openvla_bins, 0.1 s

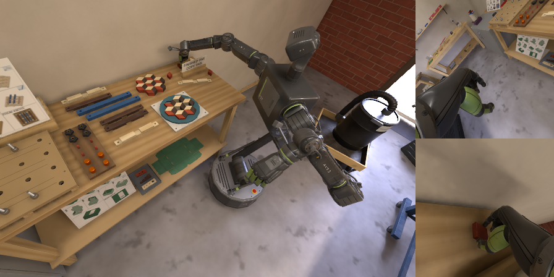R -212 -594 1508, -14 60 79, -13 -80 58, 19, tips 15 23 124, 15 71 125, 6 44 74, -10 40 66, -21 39 60. L 171 143 691, -15 60 78, 88 -27 38, 29, tips 14 -16 124, 15 -77 125, 6 -43 74, -10 -41 66, -21 -39 59. Base. Camera 889, 14 -60 -79

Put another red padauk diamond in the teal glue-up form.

128 126 126 128 128 128 6 128 132 127 128 125 127 128 128 127 128 128 127 128 128 127 128 128 128 128 128 128 77 128 128 128 128 128 128 128 128 128 128 128 128 128 128 128 128 128 128
